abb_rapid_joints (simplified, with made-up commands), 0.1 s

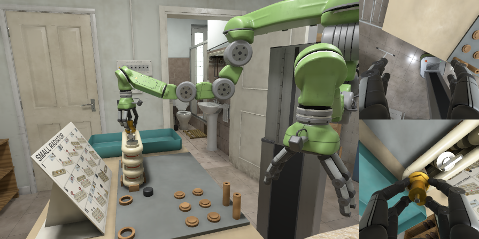R joints 43 22 52 37 121 146 50, 470 -566 205, 0 1 -100, 88 47 0, 34, tips 21 -24 146, 18 26 147, -18 -2 137, -18 -13 145. L joints 8 -25 90 53 73 -162 154, 461 249 211, 0 0 -100, 0 -100 0, 126, tips 18 74 147, 18 -74 147, -18 -74 147, -18 74 147. Torso joints 838. Base. Camera 925 392 458, -62 -75 -21, -77 64 -2
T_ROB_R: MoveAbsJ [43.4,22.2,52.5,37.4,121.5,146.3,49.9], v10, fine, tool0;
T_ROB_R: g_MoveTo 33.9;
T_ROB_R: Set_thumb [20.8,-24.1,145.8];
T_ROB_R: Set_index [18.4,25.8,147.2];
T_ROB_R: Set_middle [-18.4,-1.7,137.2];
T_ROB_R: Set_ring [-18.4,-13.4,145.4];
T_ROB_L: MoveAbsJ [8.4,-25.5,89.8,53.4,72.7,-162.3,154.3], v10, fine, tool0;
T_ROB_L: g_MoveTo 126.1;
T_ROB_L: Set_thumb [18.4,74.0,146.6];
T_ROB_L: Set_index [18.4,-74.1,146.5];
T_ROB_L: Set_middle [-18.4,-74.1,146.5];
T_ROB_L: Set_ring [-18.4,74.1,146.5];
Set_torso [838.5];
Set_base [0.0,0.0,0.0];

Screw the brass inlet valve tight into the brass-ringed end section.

T_ROB_R: MoveAbsJ [42.8,22.6,47.8,43.6,117.8,150.9,73.7], v300, fine, tool0;
T_ROB_R: g_MoveTo 18.9;
T_ROB_R: Set_thumb [18.8,-0.5,137.6];
T_ROB_R: Set_index [18.4,-9.0,132.2];
T_ROB_R: Set_middle [-18.4,4.3,141.2];
T_ROB_R: Set_ring [-18.4,4.6,135.4];
T_ROB_L: MoveAbsJ [8.7,-25.0,89.4,53.3,72.8,-162.3,153.9], v20, fine, tool0;
